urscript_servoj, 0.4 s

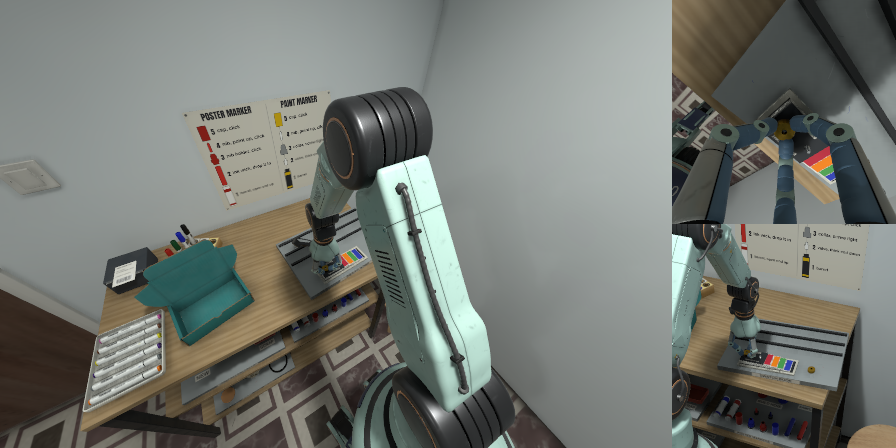R joints 12 27 117 3 30 63, 405 -93 59, -1 0 -100, 21 -98 0, 18, tips 0 -17 146, 17 7 146, -12 10 145. Torso joints 279. Base. Camera 36 159 713, 55 -45 -70, -63 -78 0
servoj([0.2126, 0.4632, 2.0415, 0.0489, 0.5177, 1.1010])
rq_move(223)
set_thumb([0.000, -0.017, 0.146])
set_index([0.017, 0.007, 0.146])
set_middle([-0.012, 0.010, 0.145])
set_torso([0.279])
set_base([0.000, 0.000, 0.0000])

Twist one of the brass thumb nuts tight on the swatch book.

servoj([0.2134, 0.4633, 2.0413, 0.0518, 0.5182, 1.1872])
rq_move(250)
set_thumb([0.000, 0.004, 0.135])
set_index([-0.012, -0.002, 0.128])
set_middle([0.007, -0.011, 0.129])
